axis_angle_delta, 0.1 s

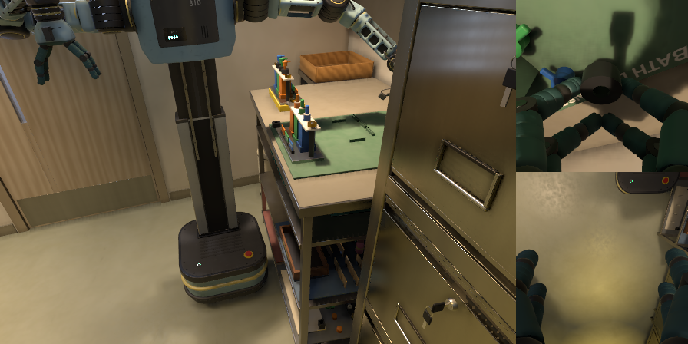R 303 -327 1210, 0 0 -100, 0 100 0, 112, tips 19 -66 131, 19 66 131, -19 66 131, -19 -66 131. L 282 765 917, 20 27 -94, -81 58 0, 29, tips 19 22 130, 19 -23 131, -19 -6 126, -19 7 126. Base. Camera 1253 -18 1402, -84 16 -52, 22 97 -6

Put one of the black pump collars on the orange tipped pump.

right position: 0.0 0.0 0.0; rotation: 0.74 -0.67 -0.03 0.1
left position: 3.7 -3.2 4.1; rotation: -0.01 0.01 -1.00 6.0; gripper: 1.4; thumb: 0.0 -1.3 -0.4; index: 0.0 2.2 -0.8; middle: 0.0 0.3 -0.1; ring: 0.0 -0.3 -0.1
base: 0.0 0.0 0.0
